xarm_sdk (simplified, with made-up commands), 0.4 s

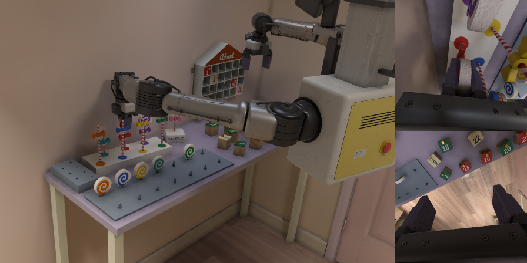R 544 -59 348, 0 0 -100, 0 -100 0, 94. L 614 479 135, 0 -1 -100, -98 -19 0, 12. Base. Camera -728 986 764, 78 -48 -41, -50 -86 7
right.set_servo_cartesian([544.3, -58.5, 348.1, -180.0, 0.0, 0.0])
right.set_gripper_position(850)
left.set_servo_cartesian([614.3, 478.8, 135.2, -179.8, -0.4, -79.3])
left.set_gripper_position(107)
base.move(0.0, 0.0, 0.0)

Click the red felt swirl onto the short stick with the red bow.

right.set_servo_cartesian([544.3, -58.7, 348.1, -180.0, 0.0, 0.0])
left.set_servo_cartesian([614.3, 478.1, 112.5, -179.7, 0.3, -79.4])
left.set_gripper_position(76)
base.move(-0.1, 0.0, 0.0)
